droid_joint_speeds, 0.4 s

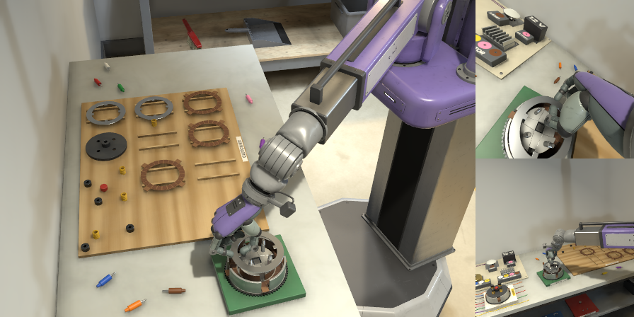R joints -30 84 113 -19 -56 52, 662 320 936, -5 17 -98, 97 -22 -9, 0, tips 18 33 104, 19 60 104, 7 33 70, -8 29 64, -17 31 57. Torso joints 705. Base. Camera 977 974 1847, -32 -67 -67, -90 43 0

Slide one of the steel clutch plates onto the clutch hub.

[0.00, -0.07, 0.006, -0.02, 0.07, 0.03, 1.00, 0.000, 0.000, 0.000, 0.000, 0.000, 0.000, 0.000, 0.000, 0.000, 0.000, 0.000, 0.000, 0.000, 0.000, 0.000, 0.000, 0.000, 0.000, 0.000]
